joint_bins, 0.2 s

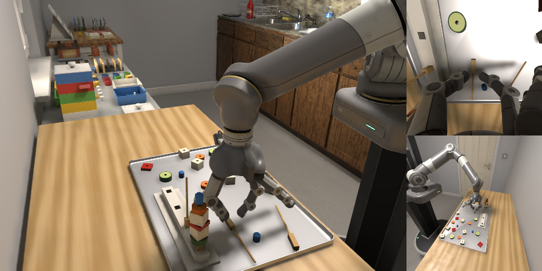R joints -67 58 -65 110 45 68 128, 546 163 53, 0 0 -100, -100 -9 0, 20, tips 0 -23 175, 30 125 157, 0 21 178, -30 124 157. Torso joints 746. Base. Camera 754 709 519, -22 -87 -44, -97 24 1

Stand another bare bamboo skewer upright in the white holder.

130 132 133 128 135 123 125 33 128 128 128 128 128 128 128 128 128 128 128 128 128 128 128 128
